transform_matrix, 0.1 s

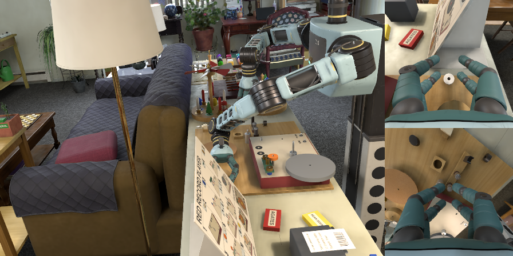R 339 -202 180, 1 -1 -100, -87 -50 0, 12, tips 18 -14 131, 19 14 131, -19 13 131, -19 -14 131. L 487 222 70, 0 84 -54, 100 0 0, 33, tips 18 25 131, 19 -24 131, -19 -24 131, -19 25 131. Base. Camera 514 1294 772, 5 -91 -42, -100 -2 -10
right matrix: 0.500 -0.866 0.008 0.339 -0.866 -0.500 -0.015 -0.202 0.017 0.001 -1.000 0.180; gripper: 0.012; thumb: 0.018 -0.014 0.131; index: 0.019 0.014 0.131; middle: -0.019 0.013 0.131; ring: -0.019 -0.014 0.131
left matrix: -0.004 1.000 0.000 0.487 0.543 0.002 0.840 0.222 0.840 0.003 -0.543 0.070; gripper: 0.033; thumb: 0.018 0.025 0.131; index: 0.019 -0.024 0.131; middle: -0.019 -0.024 0.131; ring: -0.019 0.025 0.131
base: 0.000 0.000 0.000

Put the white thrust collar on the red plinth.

right matrix: 0.500 -0.866 0.008 0.339 -0.866 -0.500 -0.014 -0.202 0.016 0.001 -1.000 0.180; ring: -0.019 -0.013 0.131
left matrix: -0.005 1.000 0.010 0.488 0.542 -0.006 0.840 0.222 0.840 0.009 -0.542 0.068; gripper: 0.034; index: 0.019 -0.025 0.131; middle: -0.019 -0.025 0.131
